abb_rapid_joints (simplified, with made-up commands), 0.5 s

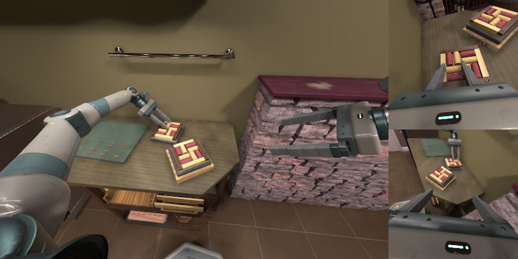R joints 57 52 -18 138 -83 86 7, 475 -167 1097, 35 68 -65, 92 -39 8, 128. L joints 75 48 -79 55 -49 81 -90, 712 339 861, 0 -74 -67, -100 0 0, 50. Torso joints 634. Base. Camera 137 21 1367, 73 18 -66, 24 -97 0
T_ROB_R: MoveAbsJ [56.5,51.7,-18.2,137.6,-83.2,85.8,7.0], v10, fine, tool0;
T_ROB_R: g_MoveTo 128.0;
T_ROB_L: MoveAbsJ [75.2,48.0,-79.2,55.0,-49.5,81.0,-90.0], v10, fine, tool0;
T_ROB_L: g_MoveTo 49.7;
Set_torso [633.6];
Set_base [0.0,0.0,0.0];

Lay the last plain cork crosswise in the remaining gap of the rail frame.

T_ROB_L: MoveAbsJ [75.2,48.1,-79.2,55.2,-49.4,81.0,-89.9], v10, fine, tool0;
T_ROB_L: g_MoveTo 64.7;
